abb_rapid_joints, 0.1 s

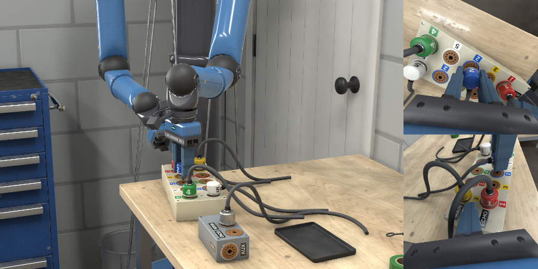R joints -44 -3 90 21 -30 155, 429 174 70, 49 71 -50, 83 -56 1, 0. L joints 1 21 82 0 -103 141, 560 223 89, 0 0 -100, -62 -78 0, 30. Torso joints 754. Camera 2011 808 608, -90 -33 -27, -35 94 0
T_ROB_R: MoveAbsJ [-43.6,-2.6,89.8,21.5,-29.8,154.6], vmax, fine, tool0;
T_ROB_R: g_MoveTo 0.0;
T_ROB_L: MoveAbsJ [1.0,21.2,82.0,0.0,-103.5,140.7], vmax, fine, tool0;
T_ROB_L: g_MoveTo 30.4;
Set_torso [753.6];

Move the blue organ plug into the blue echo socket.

T_ROB_R: MoveAbsJ [-43.6,-1.7,86.7,20.7,-31.3,155.1], vmax, fine, tool0;
T_ROB_R: g_MoveTo 1.2;
T_ROB_L: MoveAbsJ [1.2,21.8,80.5,0.0,-102.7,140.4], vmax, fine, tool0;
T_ROB_L: g_MoveTo 15.4;
Set_torso [752.2];
